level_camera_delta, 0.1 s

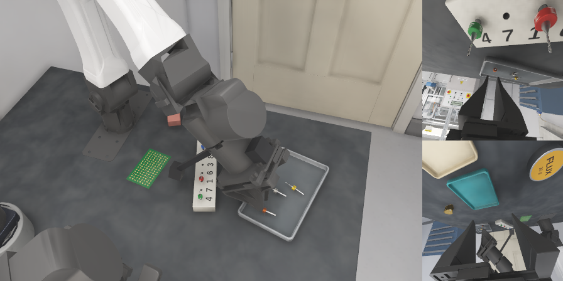R -143 494 138, 30 83 48, -88 4 47, 75. L 50 542 320, 61 74 -30, 44 0 90, 18. Camera 579, -4 77 64, 100 5 0

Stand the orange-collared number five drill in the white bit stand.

R500500500 L501502500500500500500
